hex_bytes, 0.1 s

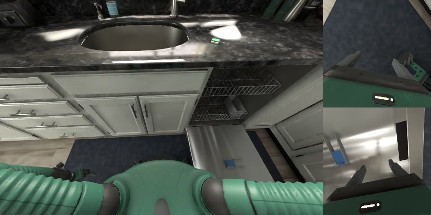R 518 880 -42, 0 100 0, 5 0 -100, 80. L -480 813 22, 1 100 0, 86 0 52, 110. Base. Camera 1157, 0 82 58, 100 0 0

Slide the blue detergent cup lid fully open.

80080080080080080045D80080080080080080000094B8037FD
